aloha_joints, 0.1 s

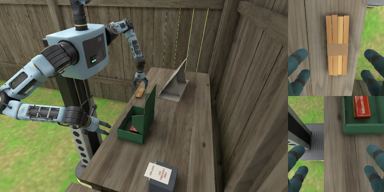R joints -54 43 28 136 82 -79 10, 230 -251 200, 0 57 -82, 100 0 0, 90, tips 19 -53 131, 19 53 131, -19 54 131, -19 -54 131. L joints 37 96 -94 123 54 -41 47, 223 401 89, 0 0 -100, -100 -7 0, 83, tips 19 49 131, 19 -49 131, -19 -50 131, -19 49 131. Torso joints 841. Base. Camera 653 -755 808, -27 79 -56, 95 32 -1
[0.646, 1.676, -1.648, 2.143, 0.948, -0.723, 0.825, 0.74, 0.019, 0.049, 0.131, 0.019, -0.049, 0.131, -0.019, -0.050, 0.131, -0.019, 0.049, 0.131, -0.940, 0.752, 0.492, 2.372, 1.428, -1.380, 0.180, 0.81, 0.019, -0.053, 0.131, 0.019, 0.053, 0.131, -0.019, 0.054, 0.131, -0.019, -0.054, 0.131, 0.841, 0.000, 0.000, 0.000]

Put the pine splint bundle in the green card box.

[0.605, 1.566, -1.685, 2.022, 0.880, -0.657, 0.887, 0.65, 0.019, 0.044, 0.131, 0.019, -0.044, 0.131, -0.019, -0.046, 0.131, -0.019, 0.045, 0.131, -0.939, 0.753, 0.491, 2.372, 1.428, -1.380, 0.181, 0.82, 0.019, -0.054, 0.131, 0.019, 0.054, 0.131, -0.019, 0.054, 0.131, -0.019, -0.055, 0.131, 0.841, 0.000, 0.000, 0.000]
